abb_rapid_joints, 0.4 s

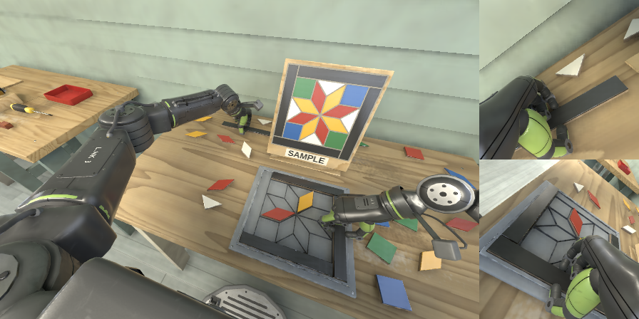R joints 99 60 -113 118 118 -48 -46, 347 -152 10, -11 1 -99, 1 100 1, 13, tips 18 26 107, 18 64 107, 7 45 62, -10 43 56, -22 42 51. L joints 82 31 -90 60 71 -49 36, 687 203 -1, -1 -11 -99, -100 3 0, 15, tips 17 -26 107, 17 -68 108, 6 -43 74, -10 -41 66, -21 -40 59. Torso joints 347. Base. Camera 98 25 475, 64 23 -73, 33 -94 0
T_ROB_R: MoveAbsJ [98.5,60.0,-113.0,118.1,118.3,-48.0,-46.0], vmax, fine, tool0;
T_ROB_R: g_MoveTo 13.4;
T_ROB_R: Set_thumb [17.6,26.3,107.3];
T_ROB_R: Set_index [17.7,64.2,107.3];
T_ROB_R: Set_middle [6.7,45.1,62.4];
T_ROB_R: Set_ring [-10.1,43.2,55.7];
T_ROB_R: Set_little [-21.9,41.6,51.2];
T_ROB_L: MoveAbsJ [82.3,31.5,-89.7,60.5,70.7,-48.7,36.5], vmax, fine, tool0;
T_ROB_L: g_MoveTo 14.8;
T_ROB_L: Set_thumb [17.0,-25.8,106.6];
T_ROB_L: Set_index [17.1,-68.1,107.8];
T_ROB_L: Set_middle [6.3,-43.1,74.1];
T_ROB_L: Set_ring [-10.2,-40.6,66.3];
T_ROB_L: Set_little [-21.2,-39.5,59.1];
Set_torso [347.1];
Set_base [0.0,0.0,0.0];

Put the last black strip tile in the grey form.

T_ROB_R: MoveAbsJ [98.3,59.8,-113.2,118.2,118.1,-47.8,-45.9], vmax, fine, tool0;
T_ROB_R: g_MoveTo 17.3;
T_ROB_R: Set_thumb [16.7,23.7,107.2];
T_ROB_R: Set_index [16.9,67.0,107.3];
T_ROB_R: Set_middle [6.7,44.3,62.9];
T_ROB_R: Set_ring [-10.2,43.5,55.5];
T_ROB_R: Set_little [-21.3,40.8,52.0];
T_ROB_L: MoveAbsJ [82.3,31.4,-89.6,60.4,70.7,-48.7,36.4], vmax, fine, tool0;
T_ROB_L: g_MoveTo 13.9;
T_ROB_L: Set_thumb [17.0,-25.6,106.2];
T_ROB_L: Set_index [17.6,-64.4,107.7];
T_ROB_L: Set_middle [6.3,-43.1,74.2];
T_ROB_L: Set_ring [-10.2,-40.6,66.4];
T_ROB_L: Set_little [-20.9,-39.6,59.1];
